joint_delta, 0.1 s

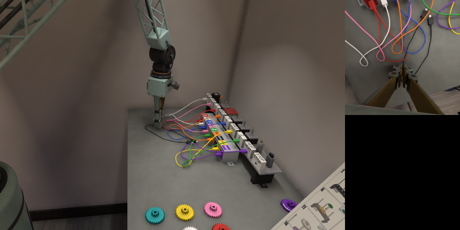R joints 1 45 108 0 27 73, 771 -12 27, 0 0 -100, -96 -28 0, 2. Torso joints 166. Base. Camera -18 -588 573, 75 48 -45, 56 -82 8

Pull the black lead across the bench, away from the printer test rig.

R476490512497498526498 B500500500
